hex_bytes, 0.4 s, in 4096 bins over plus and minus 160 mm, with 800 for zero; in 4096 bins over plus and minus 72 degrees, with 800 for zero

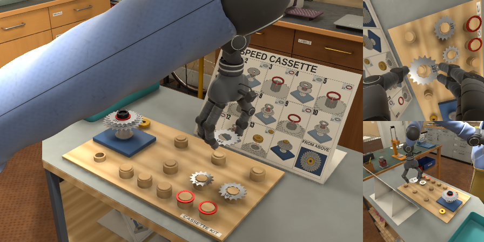R 120 573 950, -1 100 1, -84 -1 -54, 69, tips 0 -46 175, 15 45 177, -15 45 176. Base. Camera 691, 0 49 87, 100 -1 0

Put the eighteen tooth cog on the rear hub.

429A677457FD7F2801A5C800800800800800800800800800800800800
